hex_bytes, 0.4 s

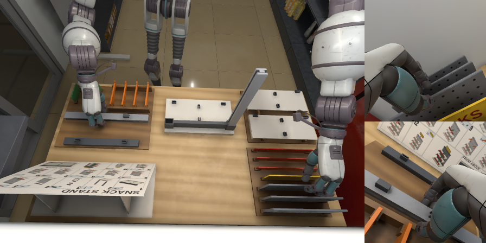R -308 750 410, 0 100 0, -1 0 -100, 35, tips 21 30 153, 29 86 155, 5 86 155. L 445 645 120, -1 95 -32, 1 32 95, 15, tips 22 -40 153, 30 -76 155, 6 -76 154. Base. Camera 1639, 4 89 46, 100 -4 0

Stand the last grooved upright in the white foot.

8007FE806800800800C7880082F8078007C080080C7B3801800800800800800800E0A800800800800800800800800800800800800
